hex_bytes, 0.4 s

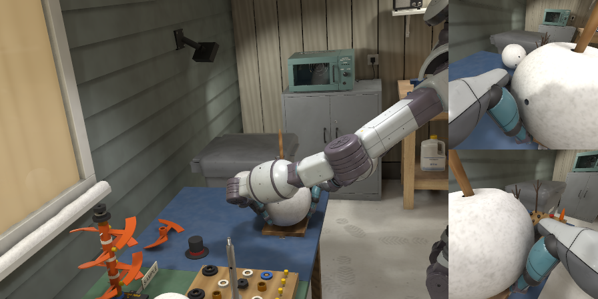R 242 873 1757, -54 84 -10, -15 2 99, 103, tips 21 -5 153, 30 120 155, 6 118 154. L 77 867 1721, 53 83 14, 29 -3 -96, 101, tips 12 2 153, 25 -123 153, 6 -116 155. Base. Camera 914, -3 32 95, 99 10 0

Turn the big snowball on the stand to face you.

82890081F9E87E85154407FC8128027FF7F17F780080080081590681D9F781451144F80881D7F77FF7F37FF8007EE800800800800
